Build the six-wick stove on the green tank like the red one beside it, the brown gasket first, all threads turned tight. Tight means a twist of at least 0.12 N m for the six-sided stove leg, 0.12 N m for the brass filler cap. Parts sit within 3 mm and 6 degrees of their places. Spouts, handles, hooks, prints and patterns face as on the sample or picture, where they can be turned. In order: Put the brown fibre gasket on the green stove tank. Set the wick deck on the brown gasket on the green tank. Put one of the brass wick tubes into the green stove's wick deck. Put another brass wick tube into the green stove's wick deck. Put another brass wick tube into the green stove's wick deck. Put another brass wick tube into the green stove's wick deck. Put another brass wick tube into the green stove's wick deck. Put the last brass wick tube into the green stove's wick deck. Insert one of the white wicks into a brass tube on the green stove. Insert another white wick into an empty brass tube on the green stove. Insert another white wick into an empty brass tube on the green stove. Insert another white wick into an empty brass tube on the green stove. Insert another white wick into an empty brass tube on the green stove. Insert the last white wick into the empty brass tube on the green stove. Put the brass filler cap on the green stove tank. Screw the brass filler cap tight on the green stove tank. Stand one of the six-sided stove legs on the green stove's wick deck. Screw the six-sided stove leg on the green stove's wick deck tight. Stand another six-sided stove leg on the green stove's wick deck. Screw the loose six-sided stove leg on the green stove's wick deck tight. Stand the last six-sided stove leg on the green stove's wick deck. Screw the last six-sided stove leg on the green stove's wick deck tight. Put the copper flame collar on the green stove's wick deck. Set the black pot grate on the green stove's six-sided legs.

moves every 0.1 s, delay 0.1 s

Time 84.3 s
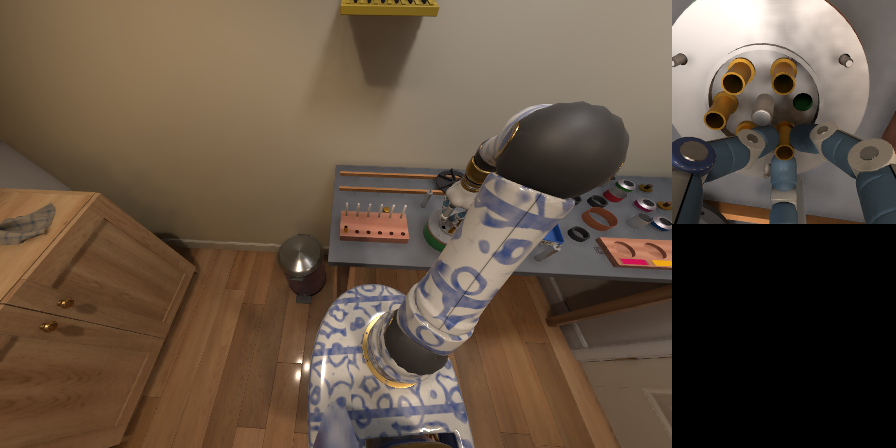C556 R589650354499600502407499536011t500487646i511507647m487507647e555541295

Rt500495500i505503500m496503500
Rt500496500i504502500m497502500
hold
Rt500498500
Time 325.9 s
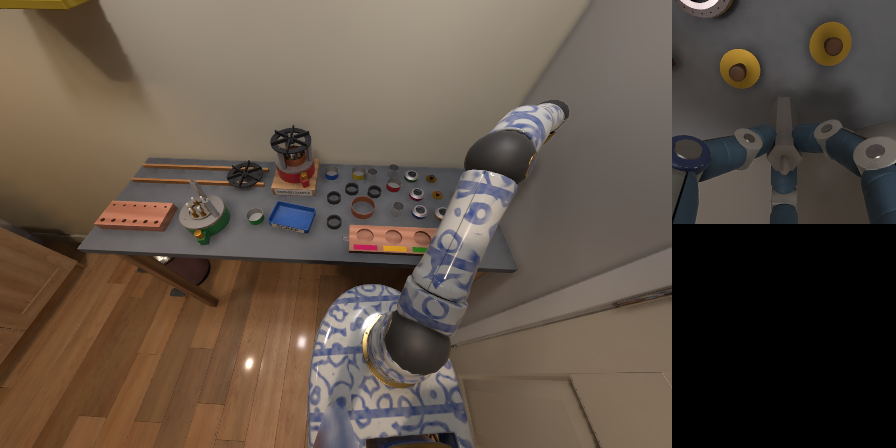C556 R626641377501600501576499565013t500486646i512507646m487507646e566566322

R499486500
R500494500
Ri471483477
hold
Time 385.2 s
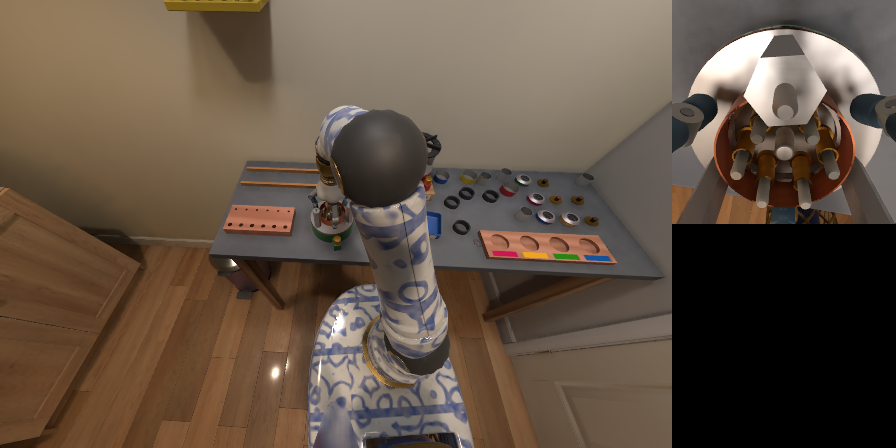C556 R495651360500600501594500466095t500444646i548528646m451528647e509542293

R500479500
R501470501
R503460505500499500500
R505457511t500504500i497498500m503499500
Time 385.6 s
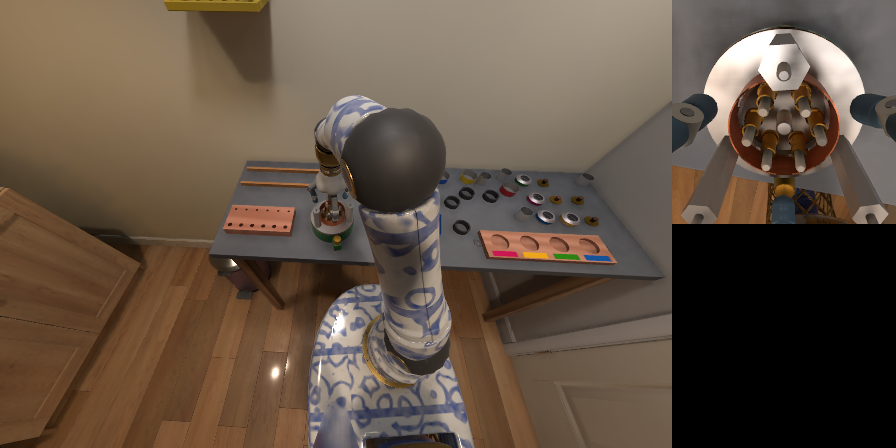C556 R495641360500600501594500466095t500444646i548528646m451528647e512540290

R508464520500497500500t500510500i492495500m508496500
R512477528499495499500t500512500i489494500m511494500
R516494538499494499500t500512500i489494500m510494500
R519507545500493500500t500511500i490494500m510494500
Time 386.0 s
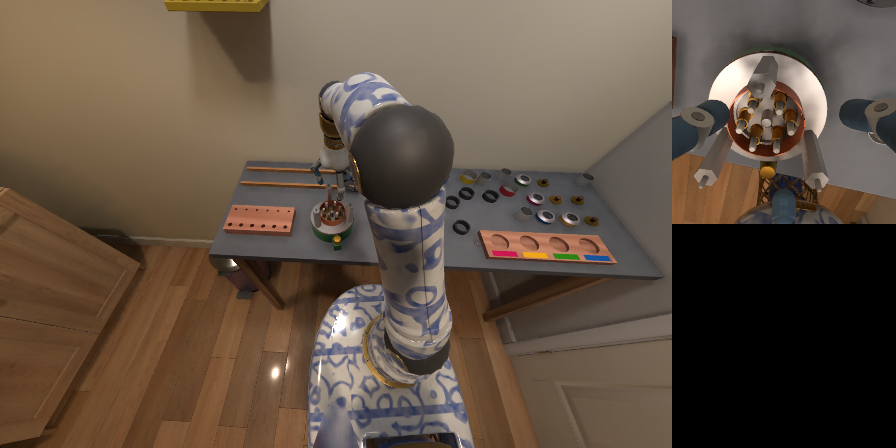C556 R499627370501600501596500471077t500454646i540523647m459523647e514539291

R521519549500493500500t500511500i490494500m511494500
R522526551500492500500t500512500i490494500m511494500
R521530551501492500500t500502500i498499500m503499500
R521530550501492500500t500505499i493496498m507496498
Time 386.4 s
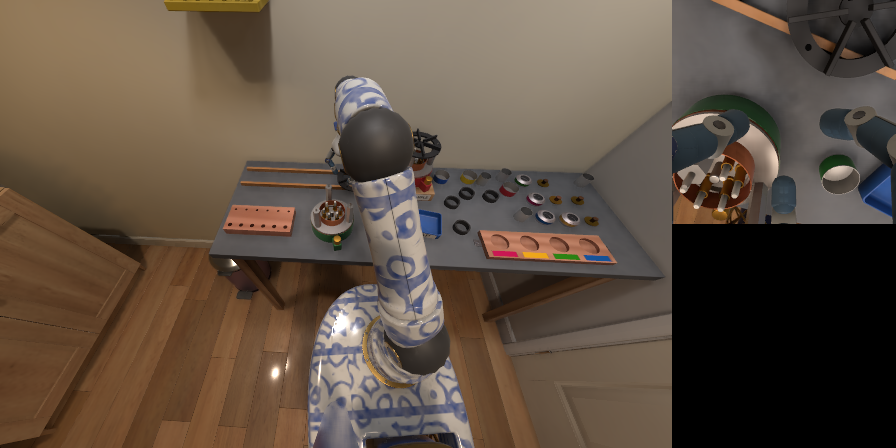C556 R508636390501600499598499482050t500468647i529517647m471517647e511550309

R519531546501493500500t500502500i497498500m503498500
R517532542501494500500t500504499i496498499m504497499
R513531533501495501500t500506498i494496498m506496498
R509527523501496501500t500501500i499500500m501500500
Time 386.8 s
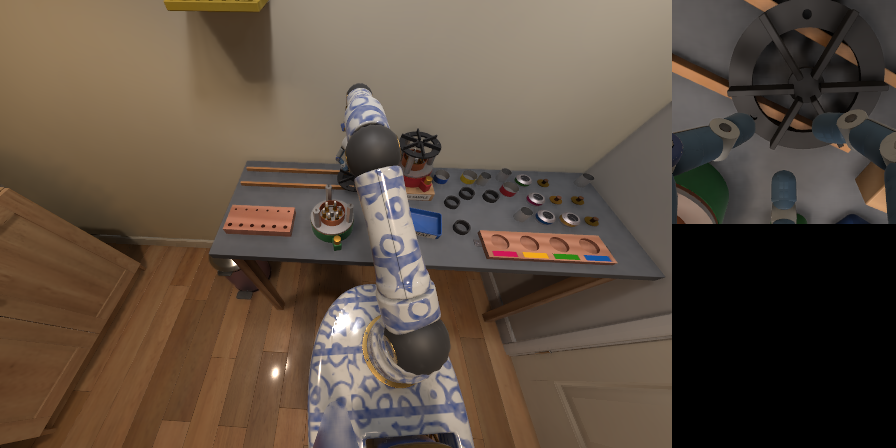C556 R515649409501600499600499492043t500471646i525515646m475514646e515567328

R505520512t500503500i496498499m504498499
R502513505t500497502i503502502m497502502
R501506501t500498501m498501501
hold
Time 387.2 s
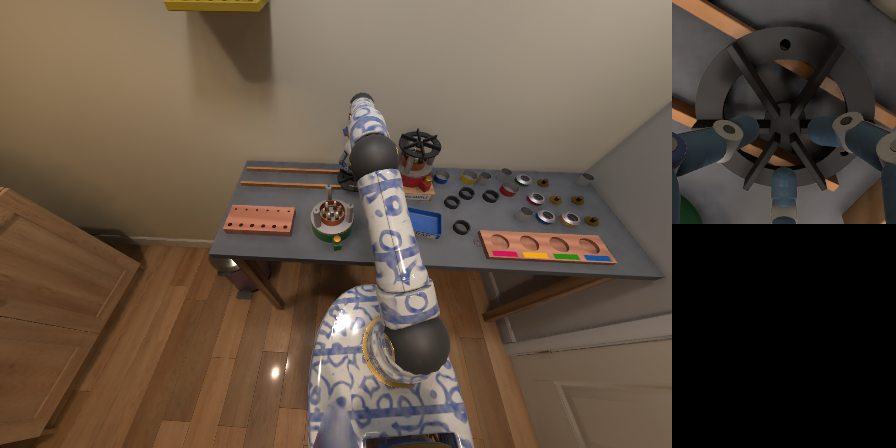C556 R517656413500600499600500494039t500472646i523514646m477514646e517576334

hold
R499500500
R500502500
R500506500
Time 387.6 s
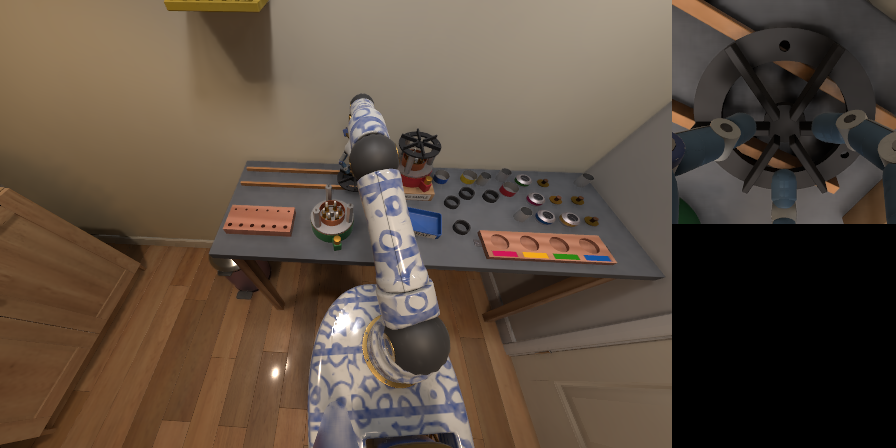C556 R517657414500600500600500494042t500471647i525515647m475514646e517576334

R500510500
R500513500501499499500
R500512500
R500508500500500500500
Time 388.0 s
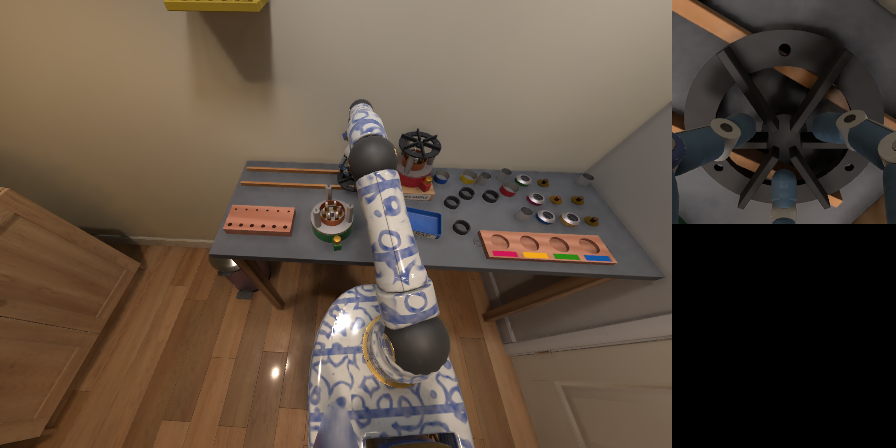C556 R517661413501600500600499495042t500471647i525515647m475514646e516577334

R500504500
hold
hold
Rt500505500i496497500m504498500
R500500500
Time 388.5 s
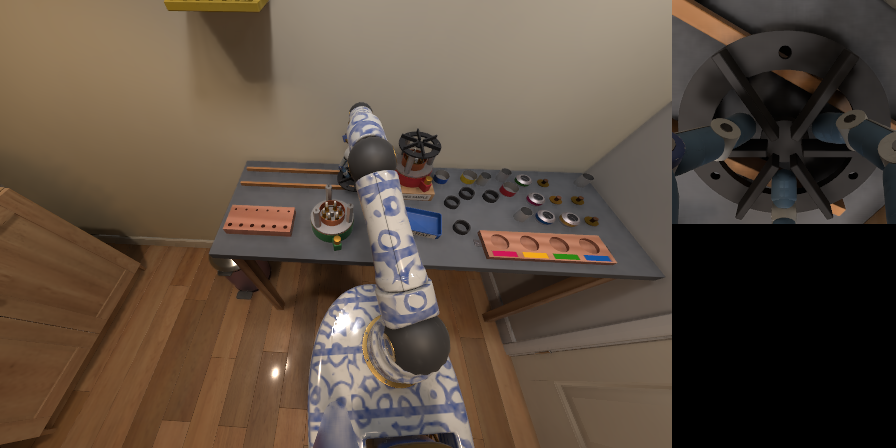C556 R517663414500600500600500495042t500471647i525515647m475514646e516578335

Rt500505500i495497500m504498500
Rt500505500i495497500m504498500
Rt500505500i495498500m504498500
Rt500505500i495497500m504498500
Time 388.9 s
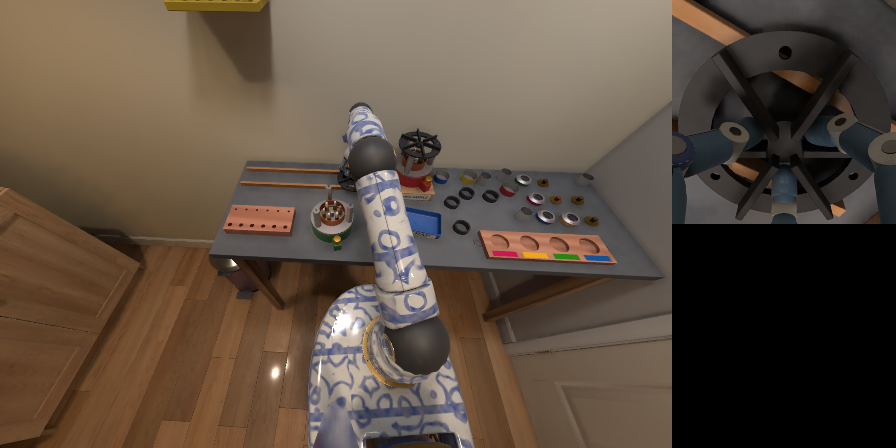C556 R517663414500600500600500495030t500477647i520511647m480512646e516578335

Rt500505500i495497500m504497500
Rt500501500i498499499m501499500
Rt500505498i492495496m507496497
Rt500505497
Rt500508497i491494496m509495496
Rt500508497i491494496m509495496
Rt500509497i490494496m510494496
Rt500509496i488493494m511494495
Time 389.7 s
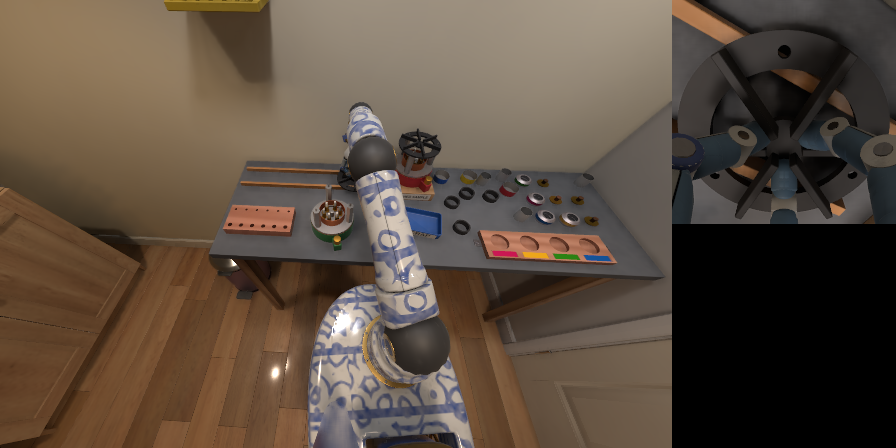C556 R517663414500600500600500495021t500483646i516509646m483509646e516578335

Rt500509496i487492494m512493494
Rt500510495i486492492m513493493
Rt500511495i485491492m514492493
R500498500t500512495i484491492m515492492
R500493500t500512494i483490490m517491491
R500483500
R500471498t500514493i481489488m518489489
R498458495i480488488m519489489
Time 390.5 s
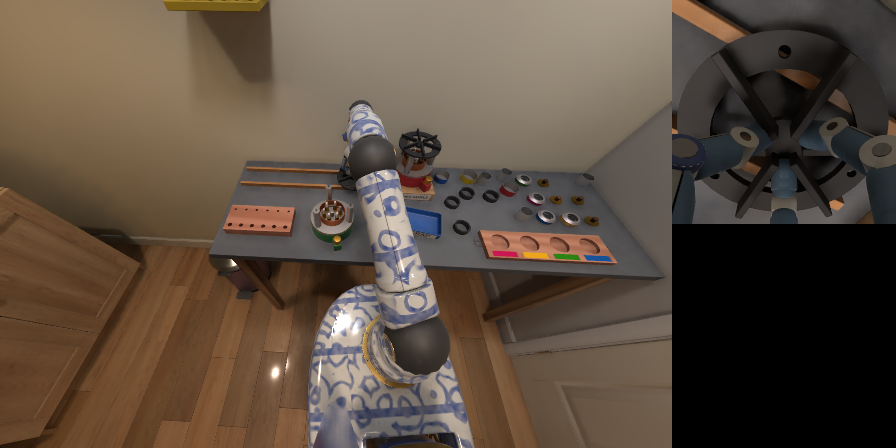C556 R517660413500600500600500495020t500483646i516509647m484510646e516577334

R496448491500501500500t500515492i479487487m520488488
R493444482500503500500t500516492i478487486m521488487
R489446472500505500500t500517491i477486485m522487486
R484455462500506500500i476486484m523487485
